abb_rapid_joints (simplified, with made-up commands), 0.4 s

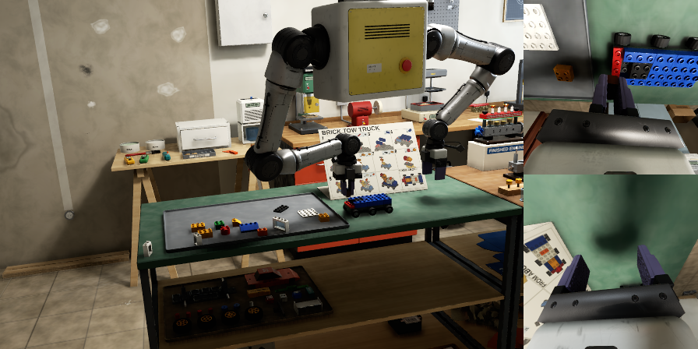R joints 18 82 -91 125 24 -46 -6, 140 -400 922, 0 0 -100, -98 19 0, 77. L joints 17 15 -87 113 18 -98 71, 162 -24 913, 0 0 -100, -32 -95 0, 15. Torso joints 565. Camera -1247 892 1436, 89 -37 -26, -40 -92 -6
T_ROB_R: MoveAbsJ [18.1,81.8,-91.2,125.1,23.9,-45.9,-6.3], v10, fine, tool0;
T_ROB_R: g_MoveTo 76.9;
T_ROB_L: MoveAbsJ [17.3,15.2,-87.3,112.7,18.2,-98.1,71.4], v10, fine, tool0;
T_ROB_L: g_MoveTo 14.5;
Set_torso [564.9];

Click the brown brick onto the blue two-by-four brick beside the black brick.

T_ROB_R: MoveAbsJ [18.1,81.7,-91.2,125.1,23.9,-45.9,-6.2], v10, fine, tool0;
T_ROB_L: MoveAbsJ [15.3,4.7,-86.6,102.9,15.8,-99.0,77.5], v200, fine, tool0;
T_ROB_L: g_MoveTo 0.2;
